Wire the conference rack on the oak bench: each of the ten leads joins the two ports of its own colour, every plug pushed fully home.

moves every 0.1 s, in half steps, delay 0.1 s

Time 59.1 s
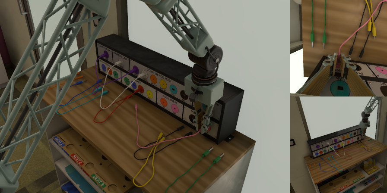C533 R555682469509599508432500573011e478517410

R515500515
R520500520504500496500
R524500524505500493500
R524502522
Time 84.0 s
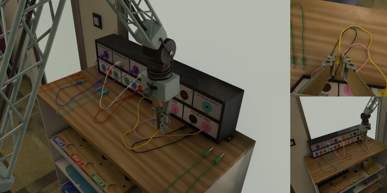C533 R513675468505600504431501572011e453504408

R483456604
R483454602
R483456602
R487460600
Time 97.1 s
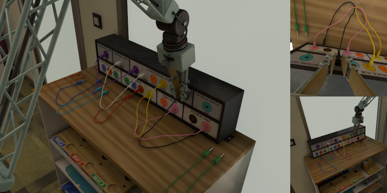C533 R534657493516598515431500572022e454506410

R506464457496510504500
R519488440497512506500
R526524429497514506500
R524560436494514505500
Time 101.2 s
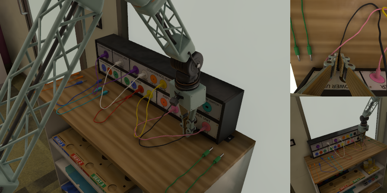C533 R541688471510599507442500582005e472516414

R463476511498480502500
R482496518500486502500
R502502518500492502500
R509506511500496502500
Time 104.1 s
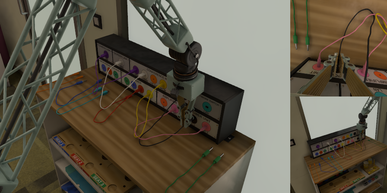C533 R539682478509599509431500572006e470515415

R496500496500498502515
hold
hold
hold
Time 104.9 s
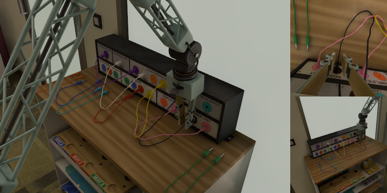C533 R539682477508599509430500571021e469515414

R491438495
R490414497
R486398505498502500500
R481396514
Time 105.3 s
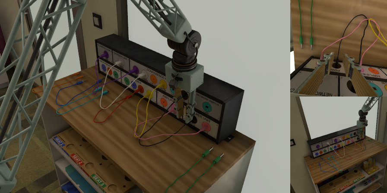C533 R537670476509599509431500572034e463509409

R463418530498502500500
R436448548500504502500
R418476566
R414494568
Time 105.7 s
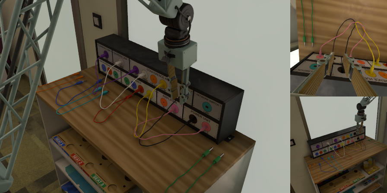C533 R528651483509599508432500574034e452503405

R410504571500502502500
R410506569
R410508569500502502500
R410508569
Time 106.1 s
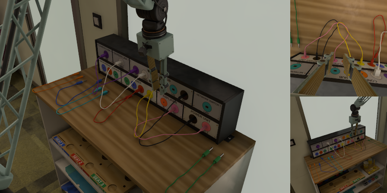C533 R509651498510599507434501575034e443502412

R410508569502502502500
R412508566
R412508568502502504500
R412508570
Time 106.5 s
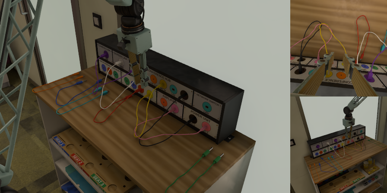C533 R490652513511599507435502576034e435504420

R412508570502502504500
R410508569
R412508568
R412508568504502502500
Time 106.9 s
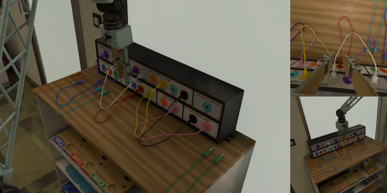C533 R471654528510599506436502577034e427507429

R412510568
R412512566502502504500
R412512568502502504500
R414518568
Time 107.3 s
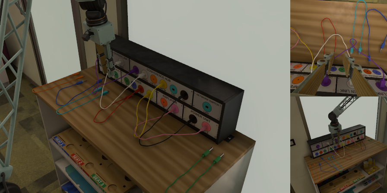C533 R451656543511599506438502578034e419511439

R414520568504502502500
R414522568
R414526568502502504500
R416534566
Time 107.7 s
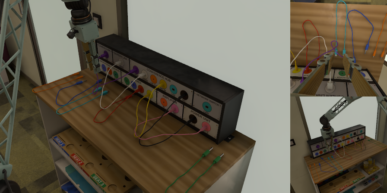C533 R432659558511599506439502579034e410518450

R419546562502502502500
R425558559504502502500
R431566557
R435568552504500502500
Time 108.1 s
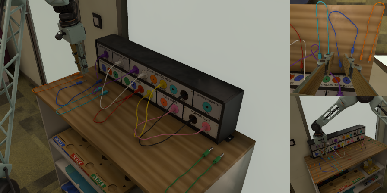C533 R414669572511599506441502580034e402529463

R448558543504502502500
R467548531
R485530515
hold
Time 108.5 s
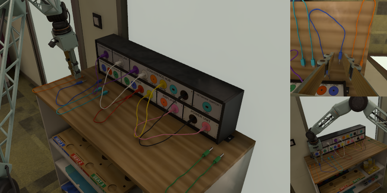C533 R403682581511599506442502581034e396539473

R500500500
hold
hold
R504514502
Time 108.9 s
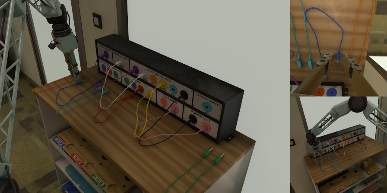C533 R402683582510599507441500581034e395540474

R507530505
R507544507
R507544505
R504536504
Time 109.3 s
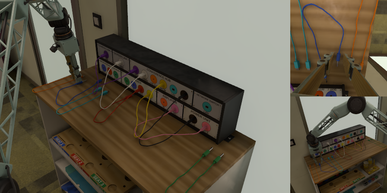C533 R403689583510599507441500581034e396543476

R502524502
R502512502
hold
R500504500500500500466
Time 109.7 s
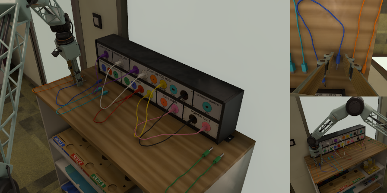C533 R404694583510599507441500581034e396545478

R500504500
hold
hold
hold
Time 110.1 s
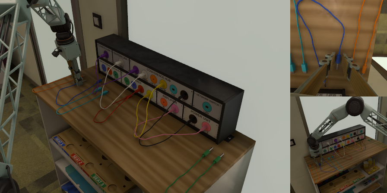C533 R404694583510599507441500581018e397545479

hold
hold
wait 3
R500482500498500498500
R500458500496498496500
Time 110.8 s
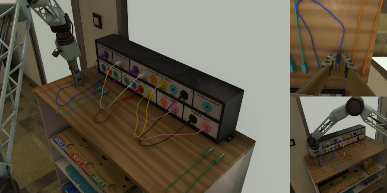C533 R404694583510599507441500581013e397545479

R511430511491496493500
R526416526489494491500
R540414539485492489500
R548416546487492489500
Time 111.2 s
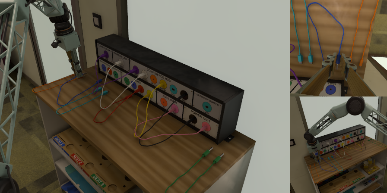C533 R406681586514599503439506579013e396544478

R553424551487492487500
R552436545489492487500
R541492528489492487500
R533548505489494487500
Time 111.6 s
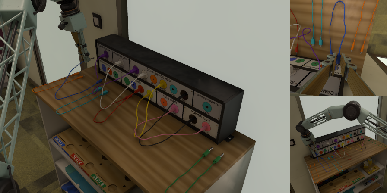C533 R417664596520598494435518574013e399555486

R523584492
R521586488
R522562498502498498500
R521534508
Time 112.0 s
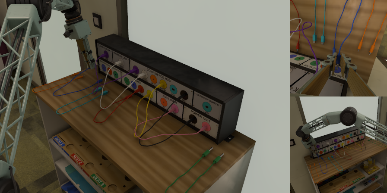C533 R423678595526596489435526571013e400564491

R513510509
R506504503
hold
hold
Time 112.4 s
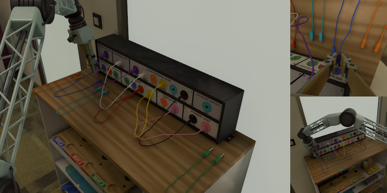C533 R426682596526596489434526570013e401566493

R500498502
R504498504
R507498505
R509500507
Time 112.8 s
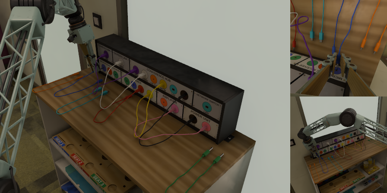C533 R427682597527596490434526570013e401566493

R513500513
R518502518
R522500522502500500500
R524500524504500498500
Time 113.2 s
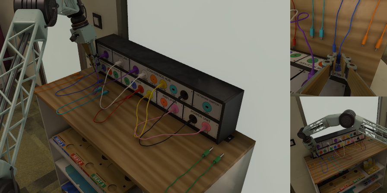C533 R429682599526596489434526571013e403570494

R529500529506498495500
R531500531505496493500
R529500531
R525500528
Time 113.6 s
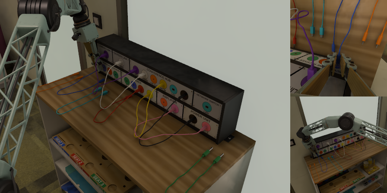C533 R431682601527596487435528571013e404576497

R511500515510496499500
R500500502506498501500
R500500500502498500500
hold
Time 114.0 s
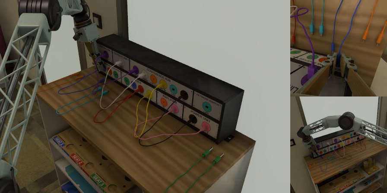C533 R432682602526596489434525571013e405573496

hold
R513500509504498496500
R520500518507498491500
R526500526509498491500
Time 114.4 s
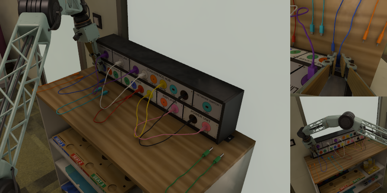C533 R432682602527596490434526571013e405573496

R531498533509496493500
R531498533
R527500530
R527500530
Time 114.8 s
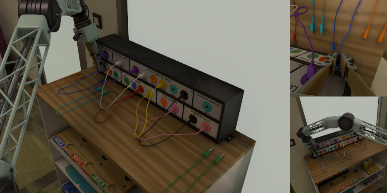C533 R433682602528595489435527571013e404576497

hold
R525500528
R511500513508496497500
R498500500504498500500
R496500496502500500500
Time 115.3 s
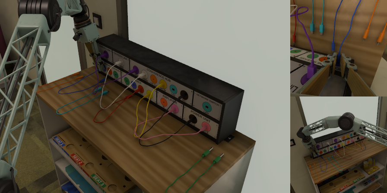C533 R433682602527596489435527571013e405574497

R500500498500500500500
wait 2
R502500498500500500510
R500500498
hold
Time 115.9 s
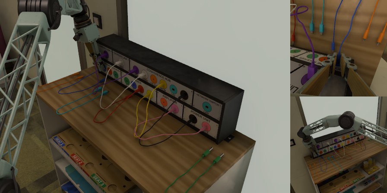C533 R433682602527596490434525571013e405572496

hold
hold
hold
R498498500
R492484499
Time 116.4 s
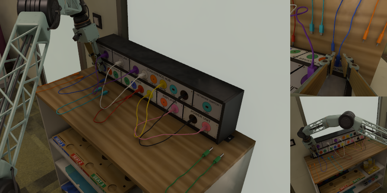C533 R432682602527596490434526571023e404572496

R486464499
R476440498
R468426497
R468412497505500506500
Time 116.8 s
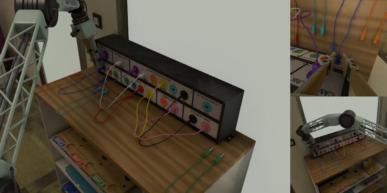C533 R429675602527596491434525571023e403569494

R477408494509500511513
R503408488513500515500
R527418483516500517500
R552442475514500517500
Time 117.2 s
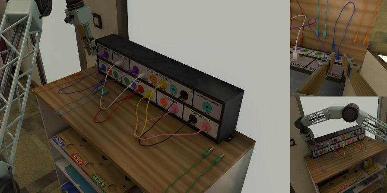C533 R425655600521598497433517572034e403555486

R566470472511500515500
R556492477509500511500
R535502485507500509500
R514506495
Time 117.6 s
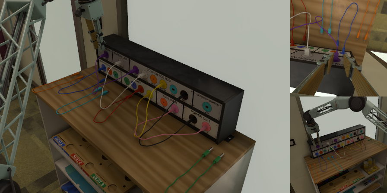C533 R437647595511599507431503573036e413541474

hold
hold
hold
hold
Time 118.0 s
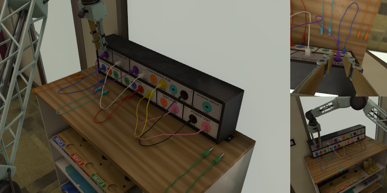C533 R438648594509599508431500573036e415540473

hold
R502514502
R504528504
R506542503
R506544503
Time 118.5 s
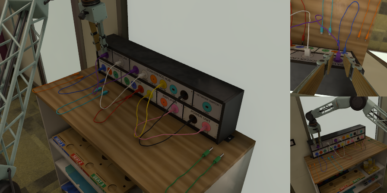C533 R439651594509599508431501573036e415541474

R504538504
R502526502
hold
hold
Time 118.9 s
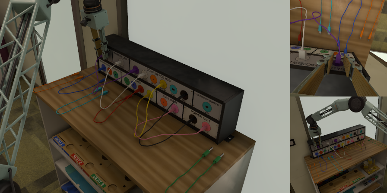C533 R440659595509599508431501573036e416544476

hold
R500500500502500500464
hold
hold
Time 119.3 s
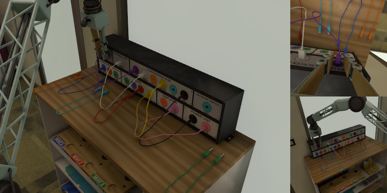C533 R440659595509599508431500573036e416543475

hold
hold
hold
hold
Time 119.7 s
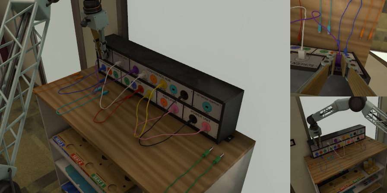C533 R440659595509599509431500573017e416543475

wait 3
R500500500500502500500
hold
hold
R507500505502500498500
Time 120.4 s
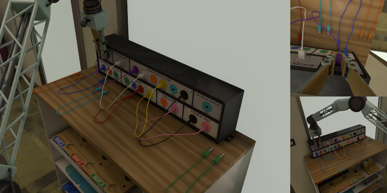C533 R440659595509599509432500573016e416543475

R513500513504500496500
R518500518506500495500
R522500524506500495500
R524500526508500495500
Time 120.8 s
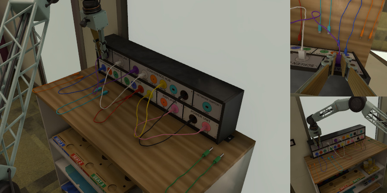C533 R440659595510599508432501573016e415543476

R520500524
R509500511506500497500
R496500500502500500500
R496500498
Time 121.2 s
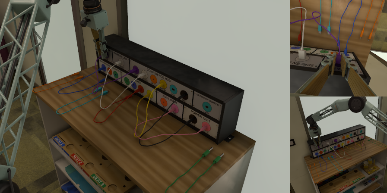C533 R440659595510599508432501573016e416544476

R500500498
R502500498500502500500
hold
hold
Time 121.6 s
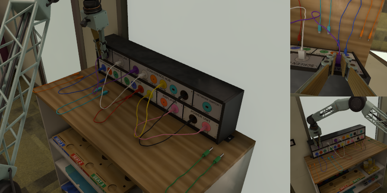C533 R440659595509599509432500573016e416543475

R502500498500500500510
hold
R500500498
hold
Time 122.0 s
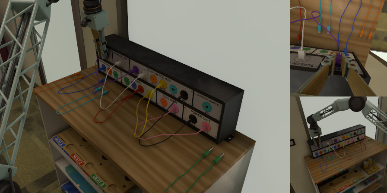C533 R440659595509599509432500573020e416543475

hold
hold
R500498500
R496482496
R489464493500502500505
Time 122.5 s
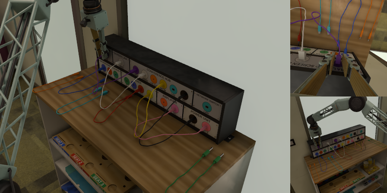C533 R439659595509599508432500573027e416543475

R469450495500504500500
R448458503
R426490507498504500500
R416524508
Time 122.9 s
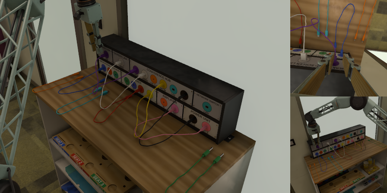C533 R431649594509599509434499575032e412539473

R421558509500504500500
R430574506500504500500
R436582506500504500500
R438584508500504502500
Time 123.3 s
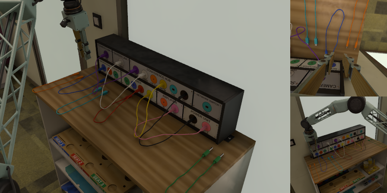C533 R414663596510599507436501577032e403543476

R444576507
R452574504502502502500
R464558503502502502500
R480538502
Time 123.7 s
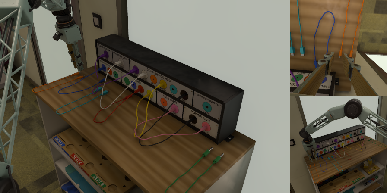C533 R402680597510599507438501578032e396550482

R492518501500502502500
hold
hold
hold
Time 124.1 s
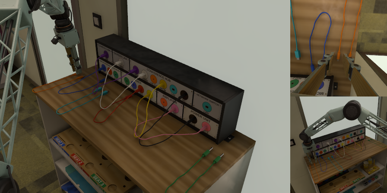C533 R401683598510599507439500579032e395552483

R502514502
R505528506
R507542507
R507546505
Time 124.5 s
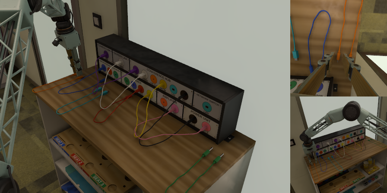C533 R401687598510599507439500579032e395553484

R504538504502502500500
R502524502
hold
R502504500
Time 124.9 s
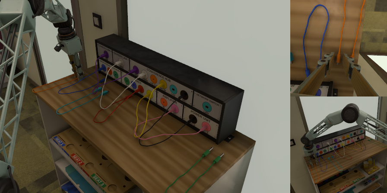C533 R402694599510599508440500580032e396557487

R500504500500500500468
hold
hold
R500502500
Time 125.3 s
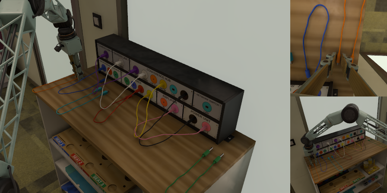C533 R402694599510599507440500580013e396558487

hold
hold
hold
hold
R498478496
